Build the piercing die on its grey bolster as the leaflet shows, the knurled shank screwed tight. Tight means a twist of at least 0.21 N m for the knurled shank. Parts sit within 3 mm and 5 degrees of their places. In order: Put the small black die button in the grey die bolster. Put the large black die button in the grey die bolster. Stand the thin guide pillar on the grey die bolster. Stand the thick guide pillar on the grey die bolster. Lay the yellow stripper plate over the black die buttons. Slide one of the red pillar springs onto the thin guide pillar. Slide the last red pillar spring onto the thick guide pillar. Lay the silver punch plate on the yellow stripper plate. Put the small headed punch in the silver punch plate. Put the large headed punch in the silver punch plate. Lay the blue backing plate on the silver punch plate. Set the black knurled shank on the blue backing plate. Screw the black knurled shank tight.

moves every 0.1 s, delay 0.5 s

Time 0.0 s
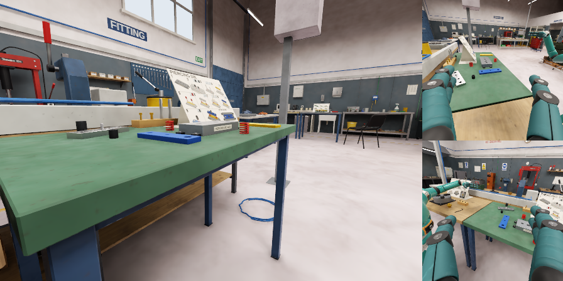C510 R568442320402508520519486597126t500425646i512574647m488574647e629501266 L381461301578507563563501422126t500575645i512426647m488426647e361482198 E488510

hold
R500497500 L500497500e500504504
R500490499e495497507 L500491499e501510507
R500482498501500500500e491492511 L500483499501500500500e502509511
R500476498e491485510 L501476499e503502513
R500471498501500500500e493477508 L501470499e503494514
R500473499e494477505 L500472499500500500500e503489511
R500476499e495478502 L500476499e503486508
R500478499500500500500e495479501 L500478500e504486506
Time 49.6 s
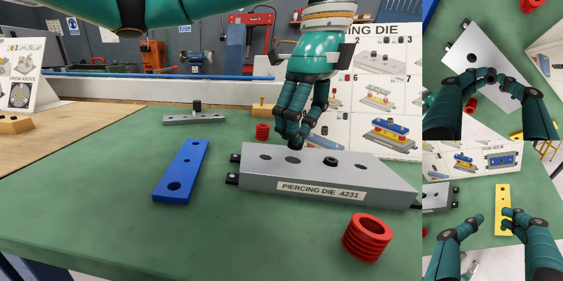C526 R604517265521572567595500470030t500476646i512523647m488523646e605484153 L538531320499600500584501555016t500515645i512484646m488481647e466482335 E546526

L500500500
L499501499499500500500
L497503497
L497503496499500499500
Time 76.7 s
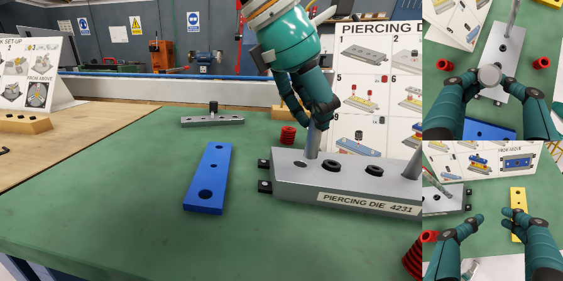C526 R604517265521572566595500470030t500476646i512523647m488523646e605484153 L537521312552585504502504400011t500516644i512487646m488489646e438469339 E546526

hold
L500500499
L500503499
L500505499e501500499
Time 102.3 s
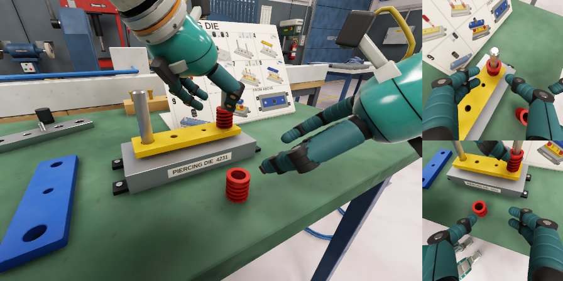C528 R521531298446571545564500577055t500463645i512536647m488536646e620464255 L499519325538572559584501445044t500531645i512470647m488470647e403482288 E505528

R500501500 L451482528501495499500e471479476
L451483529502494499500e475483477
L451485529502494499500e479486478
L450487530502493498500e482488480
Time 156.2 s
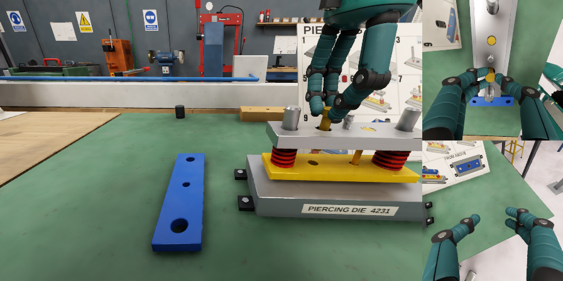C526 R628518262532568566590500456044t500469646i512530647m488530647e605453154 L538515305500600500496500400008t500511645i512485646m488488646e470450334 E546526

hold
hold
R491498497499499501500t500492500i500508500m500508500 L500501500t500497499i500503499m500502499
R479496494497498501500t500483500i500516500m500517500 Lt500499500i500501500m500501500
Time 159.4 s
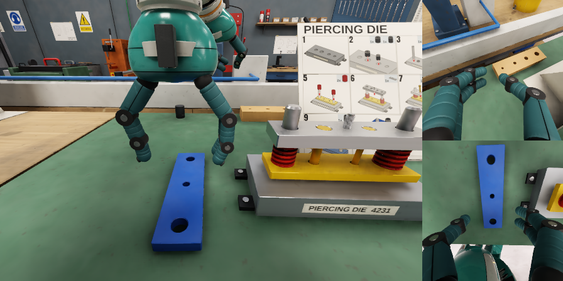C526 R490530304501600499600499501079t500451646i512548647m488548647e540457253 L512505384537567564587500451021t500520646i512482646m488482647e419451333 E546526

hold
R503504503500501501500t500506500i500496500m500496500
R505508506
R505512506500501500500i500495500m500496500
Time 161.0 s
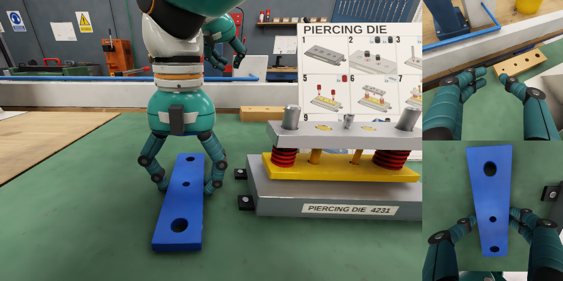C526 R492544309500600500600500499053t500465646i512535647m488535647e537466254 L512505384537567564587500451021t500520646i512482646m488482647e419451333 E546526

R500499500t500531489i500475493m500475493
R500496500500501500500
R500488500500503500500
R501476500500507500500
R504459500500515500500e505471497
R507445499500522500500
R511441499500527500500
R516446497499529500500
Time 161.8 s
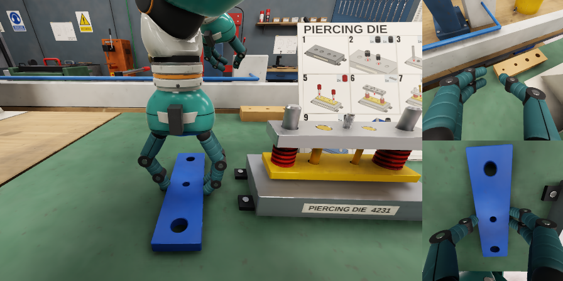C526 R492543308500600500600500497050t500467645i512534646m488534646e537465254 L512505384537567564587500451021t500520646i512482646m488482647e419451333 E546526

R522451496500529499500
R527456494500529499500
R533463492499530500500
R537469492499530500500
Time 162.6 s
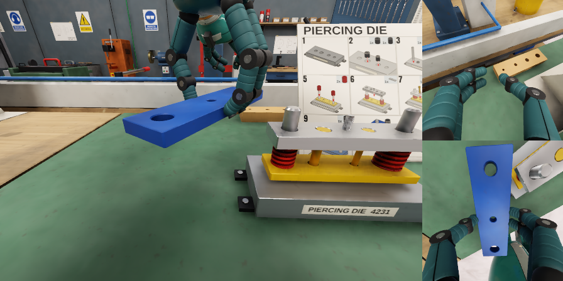C526 R505506305500600500572500431050t500467645i512534646m488534646e550440247 L512506384537567564587500451021t500520646i512482646m488482647e419452333 E546526

R550504488500528499500e529495480
R546508489500525499500e526497480
R536509490500519500500e520500485
R524507494500512500500e513501490
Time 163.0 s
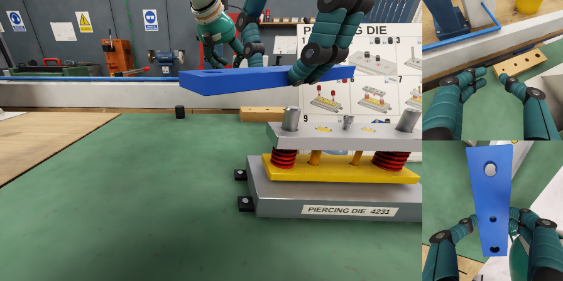C526 R524500300500600500536500407050t500467645i512534646m488534646e564434238 L512506384537567564587500451021t500520646i512482646m488482647e419452333 E546526

R513505496499507500500e506501496
R506503498e502501499
R502499500500501500500
hold
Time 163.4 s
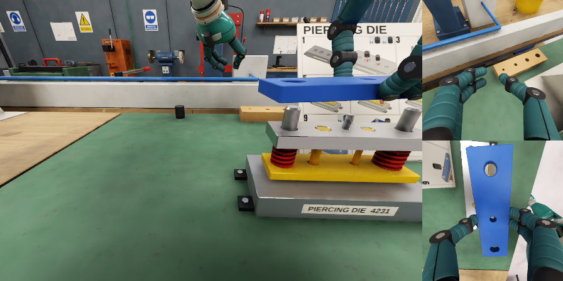C526 R544504295500600501498501400050t500467645i512534646m488534646e575433230 L512505384537567565587500451021t500520646i512482646m488482647e419452333 E546526

hold
hold
R499497508
R499497516501500500500
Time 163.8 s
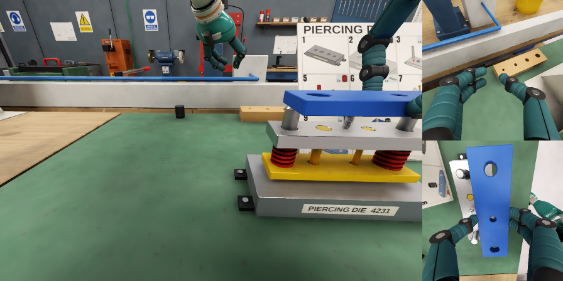C526 R547506294500600500493500400050t500467645i512534646m488534646e577434228 L512505385537567565587500451021t500520646i512482646m488482647e419451333 E546526

R499498525
R500499528501499500500
R500502521
R500504511
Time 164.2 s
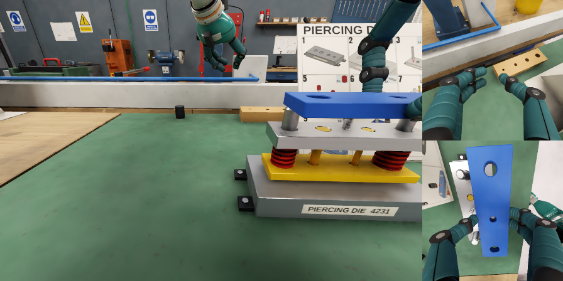C526 R547507297500600500493500400050t500467645i512534646m488534646e576435230 L512506384537567564587500451021t500520646i512482646m488482647e419452333 E546526

R500505503
R500504500501500500500
R499501499
hold
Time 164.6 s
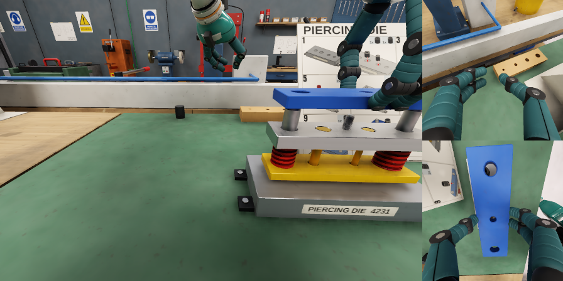C526 R547508306499600501494501400050t500467645i512534646m488534646e571439236 L512506384537567564587500451021t500520646i512482646m488482647e419452333 E546526

hold
hold
hold
hold
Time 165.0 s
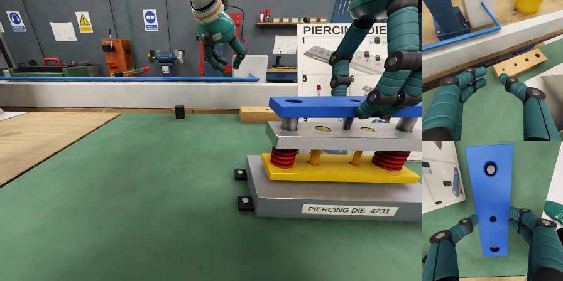C526 R547511307499600501494501400050t500467645i512534646m488534646e571441237 L512506384537567564587500451021t500520646i512482646m488482647e419452333 E546526

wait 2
R499502499
R499507499
R499510499
R499507500
R499504500
R499501500
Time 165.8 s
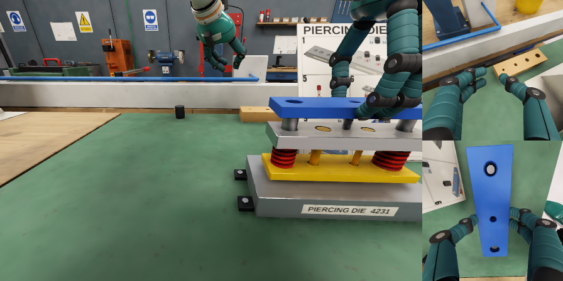C526 R547512307500600501494501400050t500467645i512534646m488534646e571441237 L512506385537567564587500451021t500520646i512482646m488482647e419452333 E546526

hold
hold
hold
R500500499t500516497i500487498m500487498 L493503502498497502500t500508500i500492501m500492500
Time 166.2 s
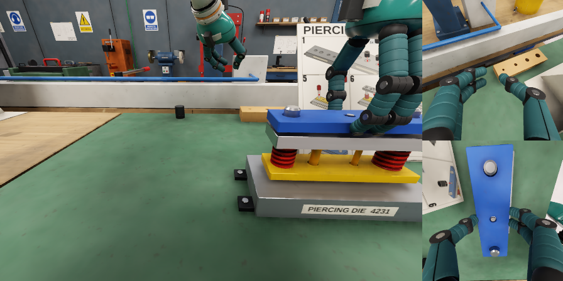C526 R547516307499600501494501400050t500467645i512534646m488534646e571444237 L512506384537567564587500451021t500520646i512482646m488482647e419452333 E546526

R500501499t500499500i500499500m500499500 L486507505494494503500t500516500i500484501m500484500
Rt500499500i500501500m500501500 L478512509489490505500i500485500
R500499500t500498500i500503500m500503500 L472516511486486506500
R500495500t500498500i500504500m500504500 L470517512483484507500
R500490500t500494500i500506500m500506500 L469517513480482506500
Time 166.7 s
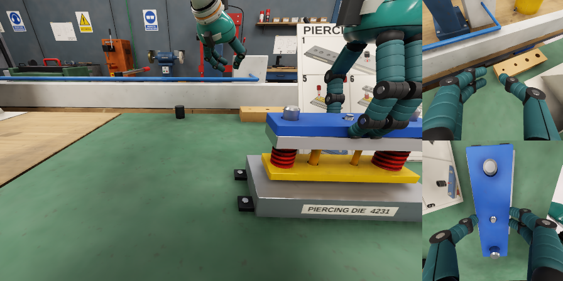C526 R547516307500600501494501400050t500467645i512534646m488534646e571444238 L512506385536567564587500451021t500520646i512482646m488481647e419452333 E546526

R500482499i500503500m500504500 L470516513479482505500
R501475499i500502500m500502500 L471517512479482504500
R505476498500498499500 L470518512480482502500
R512482496500496497500 L469519513480482501500e514507505
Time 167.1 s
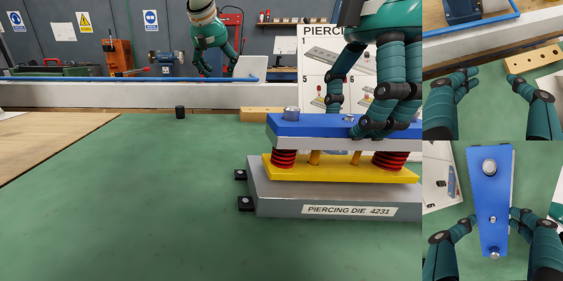C526 R547516307499600502494501400055t500464645i512536647m488536647e571444238 L501512389520580557594500466051t500535646i512467647m488466647e420452333 E546526

R524486490500492493500 L470519512481483500500
R536488484500487488500 L474517511484486498500
R544489480501483485500 L479515508488489498500
R548490478502481483500e518479471 L485511506492493499500
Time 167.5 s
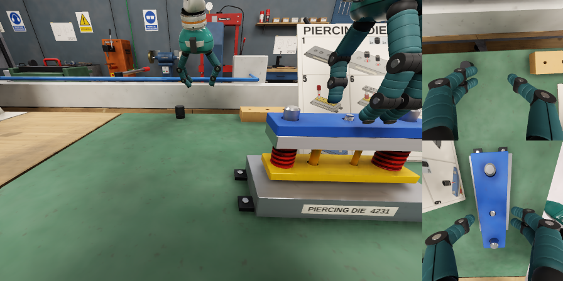C526 R548508306500600502494502400064t500459645i512540647m488540647e571439236 L488520394502595532600500493053t500535646i512466646m488466647e425455335 E546526

R549490477504479482500 L491508504496496500500
R547491478505479482500 L496505502498498500500
R546492478507479483500
R546493478508479483500
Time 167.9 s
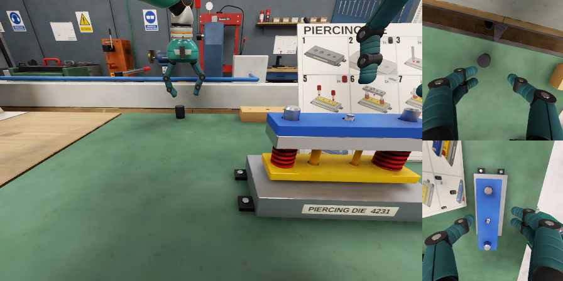C526 R560502301512599503509502400065t500458645i512540647m488540647e576433229 L476528398499600506599500516053t500535646i512466646m488466647e430459337 E546526

R548493477510479484500
R549493477511480485500e524499442 L500500500
R548493477511481487500
R544493479510483489500
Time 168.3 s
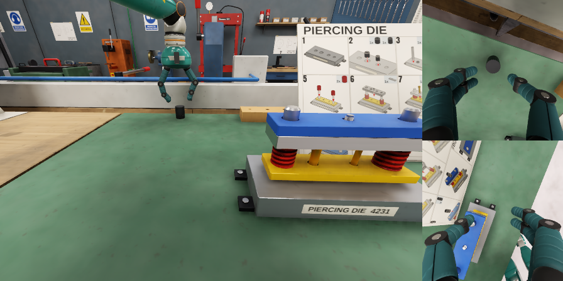C526 R581498292535592516539501408065t500458645i512540647m488540647e586426213 L472531399500600500598500521053t500535646i512466646m488466647e432462338 E546526

R535496483507488493500
R523497490505493496500
R511498496503497498500
hold
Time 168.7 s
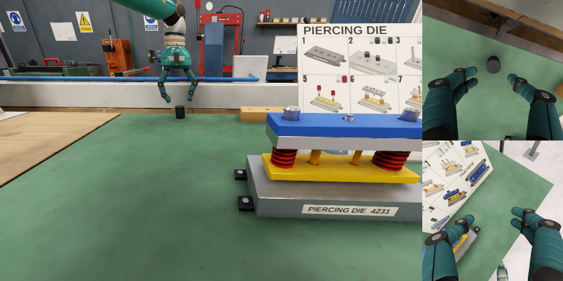C526 R602495282547578541565501424065t500458645i512540647m488540647e596426189 L472531399500600500598500521053t500535646i512466646m488466647e432462338 E546526

hold
hold
hold
R501500500
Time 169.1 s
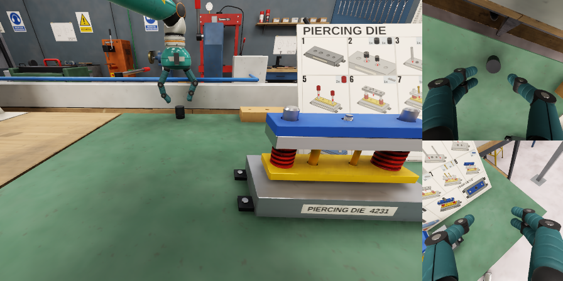C526 R615493276547568556576500435065t500458645i512540647m488540647e600430175 L472531399500600500598500521053t500535646i512466646m488466647e432462338 E546526

hold
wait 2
L501505503t500494500i500505500m500505500
L501510505
L501515505t500494500i500505500m500505500
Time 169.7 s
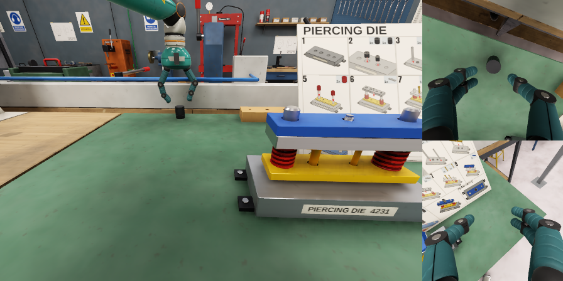C526 R615493276547568556576500435065t500458645i512540647m488540647e600430174 L472531399500600500598500521053t500535646i512466646m488466647e432462338 E546526

L500517505t500494500i500505500m500506500
L500516503t500494500i500505500m500506500
L500513502t500494500i500505500m500506500
L500508501t500494500i500505500m500506500
L500505500t500494500i500505500m500506500
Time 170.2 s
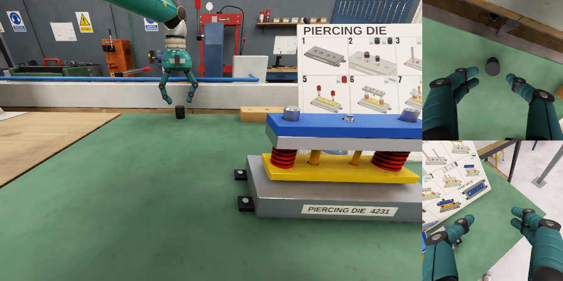C526 R615493276547568556576500435065t500458645i512540647m488540647e600430174 L473534401500600500598500521044t500531646i512469647m488469647e435464338 E546526

Lt500494500i500505500m500506500
Lt500499499i500505500m500501499
Lt500497499i500501500m500503499
Lt500491497i500504499m500507498
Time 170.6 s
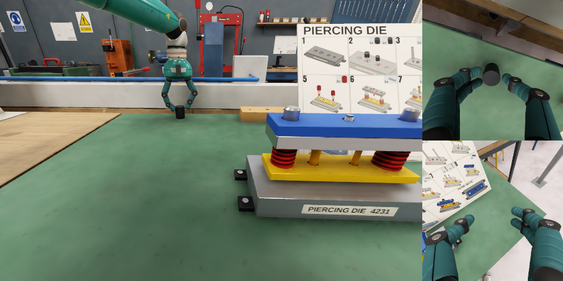C526 R615493276547568556576500435065t500458645i512540647m488540647e600430174 L473540402500600500598500521031t500524646i512475647m488476647e437467339 E546526

Lt500486495i500507497m500511497
L500499500i500508497
L500497499500499500500t500488496
L503492495500497500500
R500500500 L509486489500495500500m500511497
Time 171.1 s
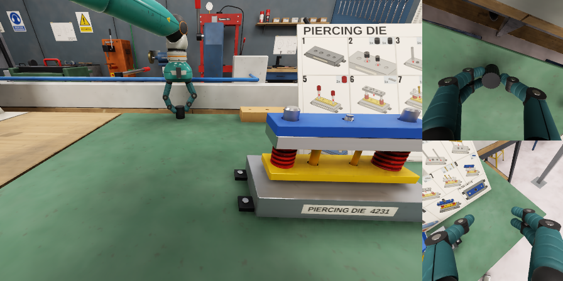C526 R615493276547568556576500435065t500458645i512540647m488540647e600430174 L473541402500600500598500521024t500520646i512479647m488479647e437468339 E546526

L518481477500490500500t500486495i500509497m500512496
L526478466500484500500t500485494i500510497m500513496
L532477459500479500500t500484494i500511497m500514496
L534477455500476500500
L535477454500474500500
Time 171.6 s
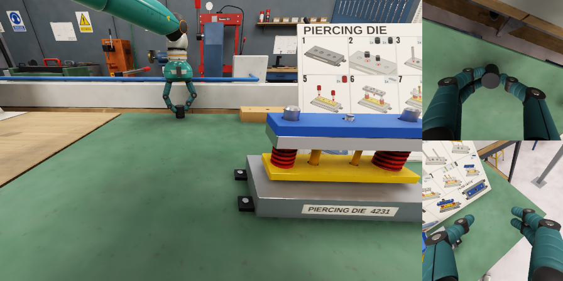C526 R615493276547568556576500435065t500458645i512540647m488540647e600430174 L474539401500600500597500524023t500519646i512479646m488479647e435465338 E546526

L535478454500473500500
L536479454500472500500e510487500
L536479453500471500500e513487500
L536479453499470500500e518489501
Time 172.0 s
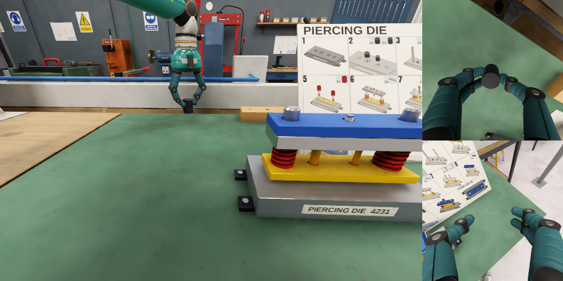C526 R615493276547568556576500435065t500458645i512540647m488540647e600430175 L485530386500600500588500547022t500519646i512479646m488479647e430458337 E546526

L536480454499470500500e521491501
L536482453500470500500e526493501
L537481453500471499500e528490499
L536482453500471500500
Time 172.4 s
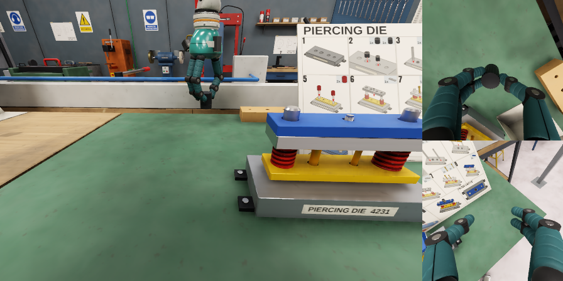C526 R615493276547568556576500435065t500458645i512540647m488540647e600430175 L500521366500600501563500578022t500518646i512479647m488479647e433452337 E546526

L536484452500471500500
L536485452500473500500
L537486453500474500500
L535489454500477499500
